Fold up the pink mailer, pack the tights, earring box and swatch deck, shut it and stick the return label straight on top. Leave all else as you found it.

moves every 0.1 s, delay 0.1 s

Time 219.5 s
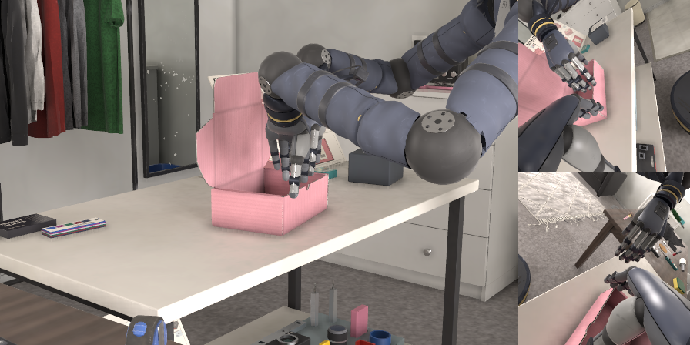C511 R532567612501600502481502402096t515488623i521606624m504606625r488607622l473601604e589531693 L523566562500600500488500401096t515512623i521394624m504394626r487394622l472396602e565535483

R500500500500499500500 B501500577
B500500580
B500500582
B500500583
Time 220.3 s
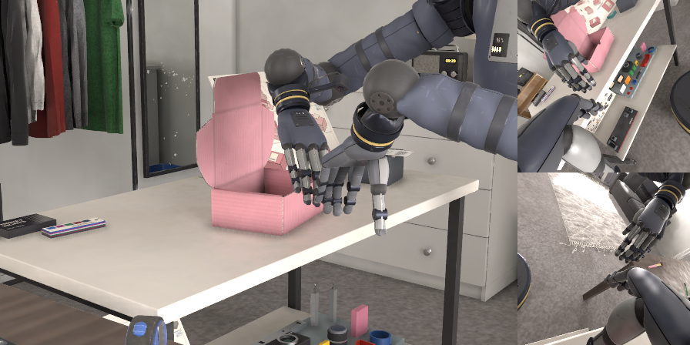C511 R529567560501600502527502404096t515488623i521606624m504606625r488607622l473601604e542531655 L544566511500600500533500405096t515512623i521394624m504394626r487394622l472396602e619535458

B500500578
B501500575
B501500571
B500500566
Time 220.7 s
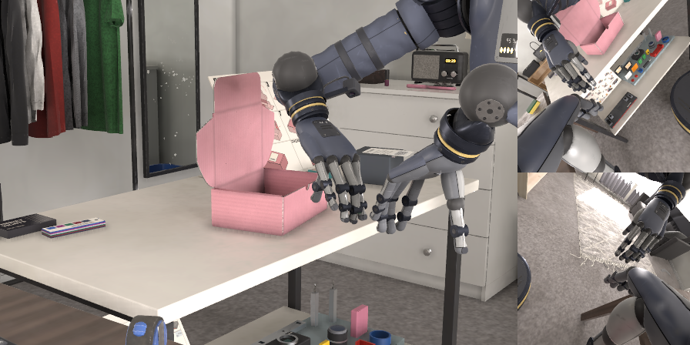C511 R538567530500600502551502414096t515488623i521606624m504606625r488607622l473601604e527531629 L565566487500600500556500417096t515512623i521394624m504394626r487394622l472396602e649535456

B500500561
B500500555
B500500548
R499500501 L499500501 B500500541
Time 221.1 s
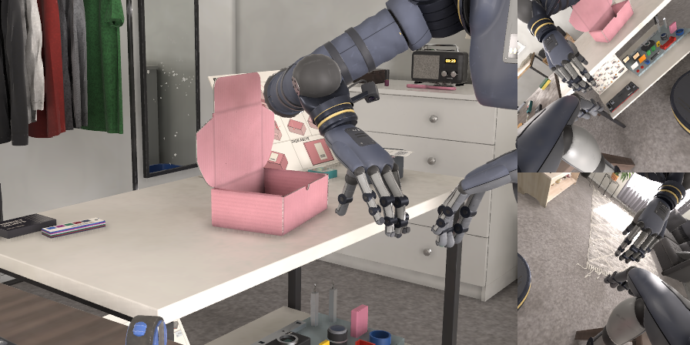C511 R549567512499600502566502425096t515488623i521606624m504606625r488607622l473601604e520531607 L583566475500600500570500429096t515512623i521394624m504394626r487394622l472396602e672535459

B501500534
B501500527
R500500501500501500500 L499500500 B500500520
B500500512
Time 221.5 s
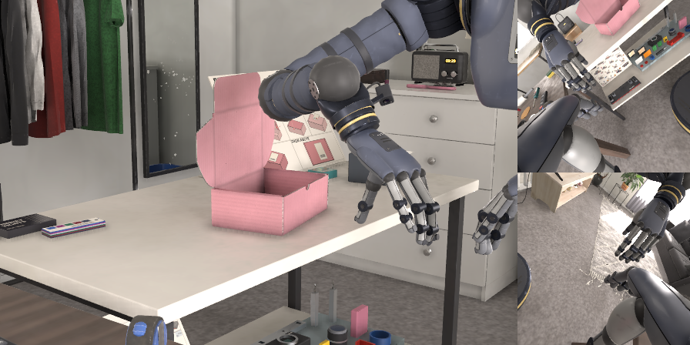C511 R555567504499600502573502431096t515488623i521606624m504606625r488607622l473601604e517531594 L593566470500600500577500436096t515512623i521394624m504394626r487394622l472396602e684536463

B501500504
L499499501 B508500500
R499500500 B519500499
B532500501
